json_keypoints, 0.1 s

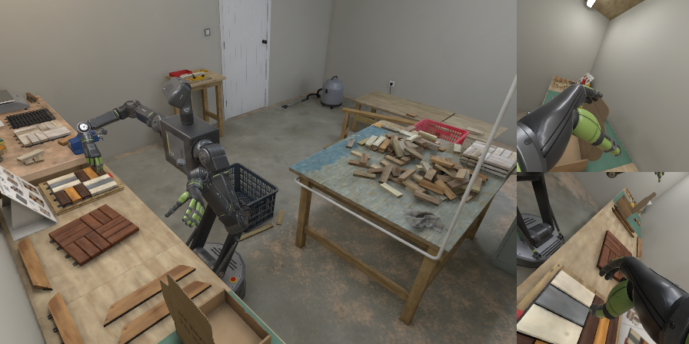R 363 -443 165, 17 1 -99, 0 100 1, 60, tips 15 9 125, 24 84 126, 6 84 126, -10 40 66, -21 39 60. L 390 500 414, 92 20 -34, 8 -94 -34, 96, tips 15 12 123, 21 -106 124, 4 -106 125, -13 -107 122, -28 -104 102. Base. Camera 770 1291 1126, -58 -61 -54, -73 68 1
{"right": {"points": [342.8, -445.1, 283.6, 363.1, -483.3, 164.8, 362.9, -403.4, 165.9], "thumb": [14.6, 9.1, 124.6], "index": [23.7, 84.0, 125.8], "middle": [6.4, 84.0, 125.6], "ring": [-10.1, 39.9, 66.1], "little": [-21.0, 39.3, 59.6]}, "left": {"points": [279.7, 475.9, 455.4, 394.3, 446.1, 394.2, 385.1, 554.7, 434.2], "thumb": [15.1, 12.0, 123.1], "index": [21.1, -105.7, 124.2], "middle": [4.0, -106.3, 125.3], "ring": [-12.5, -106.9, 121.6], "little": [-28.2, -104.4, 102.2]}, "base": [0.0, 0.0, 0.000]}

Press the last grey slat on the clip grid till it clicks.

{"right": {"points": [343.3, -446.0, 294.1, 363.8, -484.2, 175.2, 363.6, -404.1, 176.4], "thumb": [14.8, 9.1, 124.6], "index": [23.7, 84.2, 125.8], "middle": [6.4, 84.2, 125.6], "ring": [-10.2, 39.9, 66.2], "little": [-21.4, 39.3, 58.9]}, "left": {"points": [280.8, 475.3, 455.3, 395.3, 445.4, 394.0, 386.2, 554.0, 433.8], "thumb": [15.0, 11.9, 123.1], "index": [21.1, -105.6, 124.2], "middle": [4.0, -106.2, 125.3]}, "base": [0.0, -0.1, 0.000]}
